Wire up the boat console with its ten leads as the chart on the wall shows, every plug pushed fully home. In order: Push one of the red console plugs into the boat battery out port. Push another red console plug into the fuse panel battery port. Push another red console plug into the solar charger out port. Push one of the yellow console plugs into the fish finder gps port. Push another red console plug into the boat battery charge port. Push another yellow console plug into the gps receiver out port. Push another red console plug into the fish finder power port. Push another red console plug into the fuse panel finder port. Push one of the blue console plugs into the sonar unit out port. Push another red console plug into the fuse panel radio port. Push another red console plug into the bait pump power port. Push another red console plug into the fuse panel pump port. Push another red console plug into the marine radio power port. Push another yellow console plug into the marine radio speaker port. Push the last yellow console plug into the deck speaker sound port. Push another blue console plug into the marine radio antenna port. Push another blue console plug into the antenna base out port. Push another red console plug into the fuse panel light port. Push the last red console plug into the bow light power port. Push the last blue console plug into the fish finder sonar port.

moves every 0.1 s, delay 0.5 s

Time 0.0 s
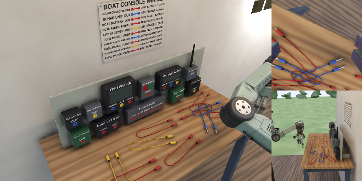C534 R656671461500600500448500414120e593628400

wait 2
R502501499500500499500
R505502497499500496500e498501498
R508503495498501494500e497501496
R511504494498501492500e496502495
R515505492498501489500e495503493
R518505490497500487500e493504491
R521503489497500485500e493505491
R524500488497499482500e492505489
R527498486496498479500e491506487
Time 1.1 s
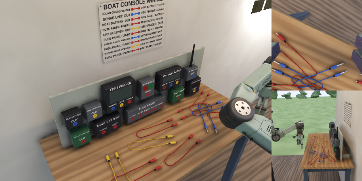C534 R659672460506600498448502415120e592629399

R529494487496497477500e491507486
R530489488495495475500e490508484
R530483489495493474500e489509482
R528478492495491472500e489510481
R525473497495488470500e489511478
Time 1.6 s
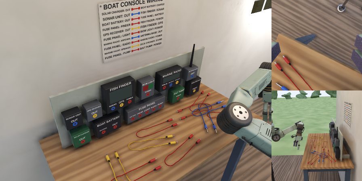C534 R671674453534594493450512414120e589630394

R521467502494485469500e489512477
R514464508493483469500e489513476
R505462516492479469500e490512474
R495463522490476470500e490512471
R484465528488472471500e492511470
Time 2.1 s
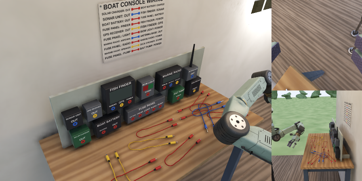C534 R688664448578562494475523406120e582635383

R475471531486471473500e493510470
R468475532482470475500e495503469
R465477530477469477500e500492471
R463477527473468477500e504480471
R461480524471468477500
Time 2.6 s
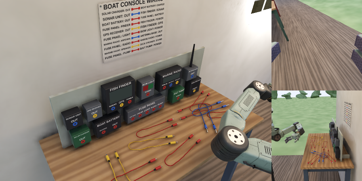C534 R689644457596514526525507403120e577639368

R453485523470467475500
R444492519472465473500
R437499512474463473500
R434506502475462473500e510483479
R436513491476462474500e510485480
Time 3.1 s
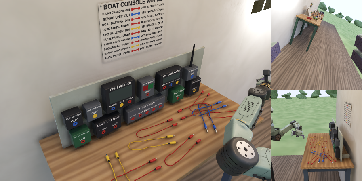C534 R672632472572500570562456436120e577635356

R440518481477462473500e510486482
R445520473478461470500e509487486
R452520470481460465500e505493492
R462518474485461461500e500499500
R471516481489463460500e497503507
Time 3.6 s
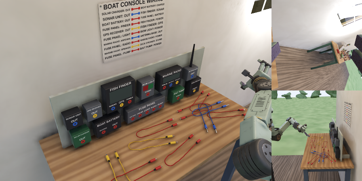C534 R637632477513525596539410519120e583621341

R478517487492465462500e495505511
R482519488492466464500e496504512
R485520488491467468500e497502512
R487521486491467472500e498500511
R490520485491468476500e499498509
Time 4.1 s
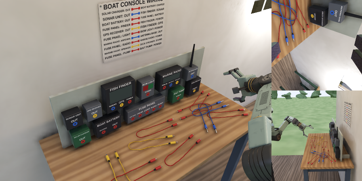C534 R613643463480561577452425546120e584620337

R491518484490469479500e500497509
R493517483489470481500e500498509
R495515484490472483500e500498508
R496512484490472485500e500498507
R497510484490474488500e501497507
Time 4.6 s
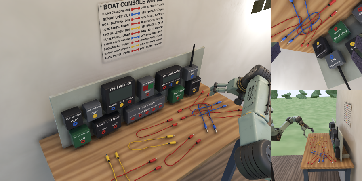C534 R605654456481584552403475505120e583621342

R498509485491476489500e501498507
R499507487491478491500e500498506
R500505488491480493500e500498506
R500504489492482494500e500499505
R500503490493484495500e500499504
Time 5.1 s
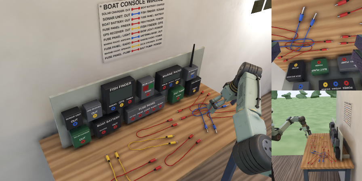C534 R602662447489596526411502455120e583620346

R500502491494486496500e500499503
R500502493495489496500e500499503
R500501494496491497500e500500502
R500500496497493498500e500500502
R500500497498495499500e500500502
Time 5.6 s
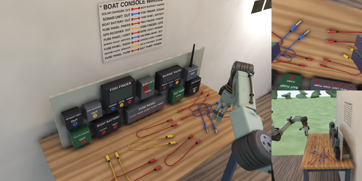C534 R602664440496600508435503424120e583620349

hold
R501501499499500500500
hold
R500500500
hold
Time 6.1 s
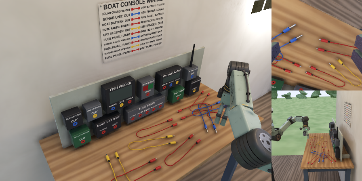C534 R602665437500600501448501414120e583620350

hold
B504503497
B509509491
B516515484
B522521479
B527526474
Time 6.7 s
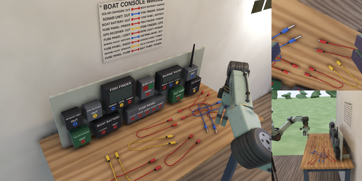C534 R602665437500600500448500414120e583620350

B532530469
B536533466
B539536463
B541538461
B543539459
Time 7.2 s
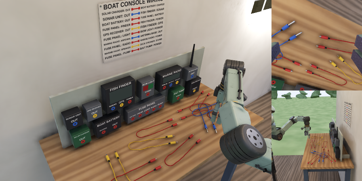C534 R597665441500600500443500418120e572620356

B544540458
B543539458
B541538460
B538535464
B535532467
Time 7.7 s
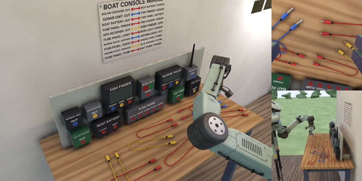C534 R586665451500600500432500427120e549620371

B530528471
B526524475
B521520479
B515514485
B509508492
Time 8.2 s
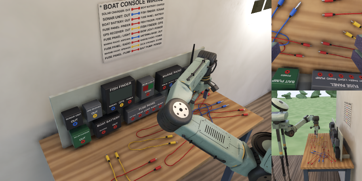C534 R576665464500600500422500438120e528620389

hold
hold
hold
hold
hold
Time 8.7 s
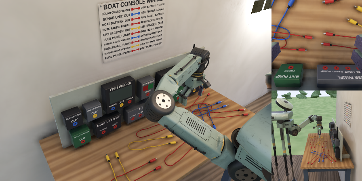C534 R572665470500600500418500443120e520620398

R502500491
R504499480
R505499470
R506500466500501500500
R505501471e495499479
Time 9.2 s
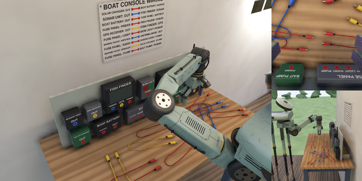C534 R572665470500600500418500443120e519620399

R504500479
R502500489
hold
hold
hold
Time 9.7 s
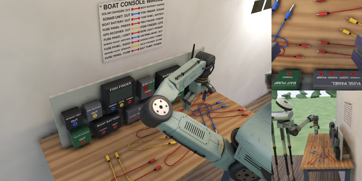C534 R575665457500600501417500444120e516620391

R497503503500506500460
R493507507501512501460
R488512511502519502460
R484516514502526503460
R481518517503533503460e491525505
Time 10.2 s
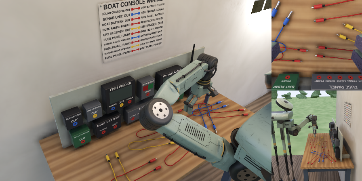C534 R575665453500600500417500444120e516619387

R478517520505538502460e491528502
R477515522505539502460e490531500
R477514522505540502460e492531501
R477514522506541501460e492532497
R477514521506539500460e493531495
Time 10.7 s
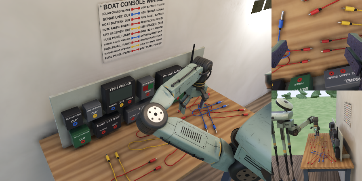C534 R568672460497600504402498483092e512630390

R477518521506539499468e495533497
R478524520505538499500e496532497
R482529516504532499500
R487531512504524499500
R492527509503516499500
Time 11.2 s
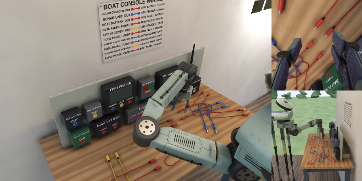C534 R557679470502599513413495548050e508644391

R494519506501510499500
R498509502501505500500
hold
R500499500
hold
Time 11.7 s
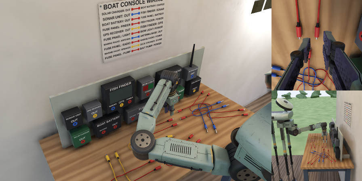C534 R547695480515598516456492589023e507663390

R500501500
R501505500500499500500
R502510500500498500500
R502515501500497500500
R502518501500497500500e500506498
